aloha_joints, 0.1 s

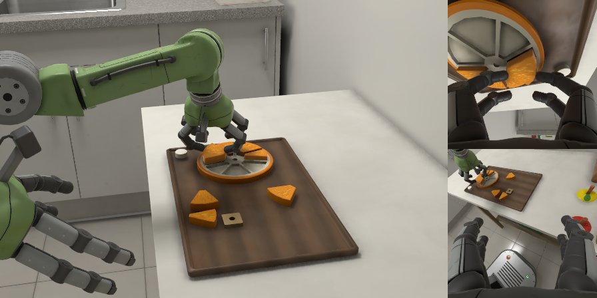R joints -4 -60 34 129 57 -78 75, 332 -45 173, 53 57 -63, 65 -75 -13, 126, tips 18 -74 147, 18 74 147, -18 74 147, -18 -74 147. L joints 21 -13 41 72 10 -104 2, 453 445 44, 7 44 -89, -99 15 0, 39, tips 18 27 131, 18 -29 131, -18 -25 130, -18 25 130. Torso joints 742. Camera 522 -519 518, -5 89 -45, 100 4 -2
[0.365, -0.221, 0.708, 1.256, 0.169, -1.821, 0.030, 0.31, 0.018, 0.027, 0.131, 0.018, -0.029, 0.131, -0.018, -0.025, 0.130, -0.018, 0.025, 0.130, -0.076, -1.046, 0.598, 2.254, 1.000, -1.360, 1.315, 1.00, 0.018, -0.074, 0.147, 0.018, 0.074, 0.147, -0.018, 0.074, 0.147, -0.018, -0.074, 0.147, 0.742]

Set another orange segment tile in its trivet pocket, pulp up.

[0.364, -0.220, 0.699, 1.252, 0.163, -1.803, 0.019, 0.20, 0.018, 0.025, 0.130, 0.018, -0.027, 0.130, -0.018, -0.026, 0.130, -0.018, 0.026, 0.130, -0.076, -1.046, 0.598, 2.253, 0.999, -1.360, 1.315, 1.00, 0.018, -0.074, 0.147, 0.018, 0.074, 0.147, -0.018, 0.074, 0.147, -0.018, -0.074, 0.147, 0.742]
